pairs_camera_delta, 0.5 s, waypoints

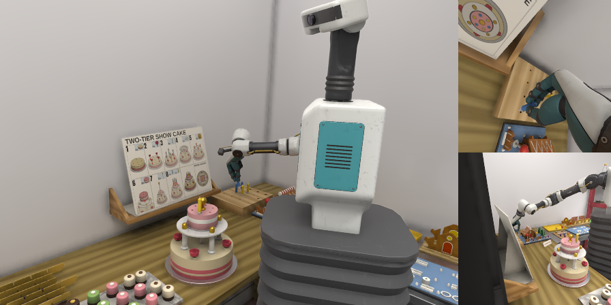R 37 122 1611, 25 94 22, -49 -7 87, 2, tips 16 35 124, 24 52 125, 7 54 126, -10 43 56, -22 42 51. Base. Camera 691, 4 -97 -25

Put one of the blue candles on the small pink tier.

position x=-60 y=-12 z=-104 rotation rx=-4.7 ry=-20.5 rz=-7.8 grip=-2 thumb thumb_x=+0 thumb_y=+10 thumb_z=-3 index index_x=-1 index_y=-3 index_z=-1 middle middle_x=-1 middle_y=-7 middle_z=-4 ring ring_x=+0 ring_y=-1 ring_z=+0 little little_x=+0 little_y=+0 little_z=+0 | base forward=+0 left=+0 turn_left=+0.0
